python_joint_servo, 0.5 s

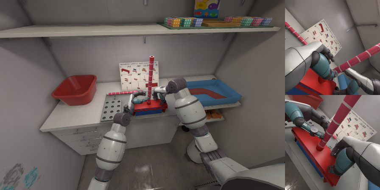R joints 28 24 -9 113 33 -90 -2, 641 -216 991, 0 0 -100, 92 40 -1, 42, tips 21 27 153, 30 89 154, 6 90 154. L joints 13 4 -21 109 36 -26 62, 649 -106 1055, 30 -95 0, -95 -30 0, 37, tips 21 -26 154, 30 -84 155, 6 -84 155. Torso joints 564. Base. Head -8 42. Camera 112 -10 1551, 74 -10 -67, -14 -99 0
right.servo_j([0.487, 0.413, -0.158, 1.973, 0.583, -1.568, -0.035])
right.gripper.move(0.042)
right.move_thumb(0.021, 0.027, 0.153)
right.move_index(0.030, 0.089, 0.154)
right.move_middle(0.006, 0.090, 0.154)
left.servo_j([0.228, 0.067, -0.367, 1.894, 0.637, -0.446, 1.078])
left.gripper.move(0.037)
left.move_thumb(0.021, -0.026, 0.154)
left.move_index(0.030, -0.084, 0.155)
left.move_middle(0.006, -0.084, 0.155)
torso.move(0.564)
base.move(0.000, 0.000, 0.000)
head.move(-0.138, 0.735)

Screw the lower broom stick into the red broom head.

right.servo_j([0.473, 0.412, -0.160, 1.962, 0.576, -1.542, -0.044])
right.gripper.move(0.040)
right.move_thumb(0.021, 0.028, 0.153)
left.servo_j([0.213, 0.056, -0.365, 1.911, 0.620, -0.453, 1.078])
left.gripper.move(0.021)
left.move_thumb(0.022, -0.042, 0.152)
left.move_middle(0.006, -0.084, 0.154)
torso.move(0.563)
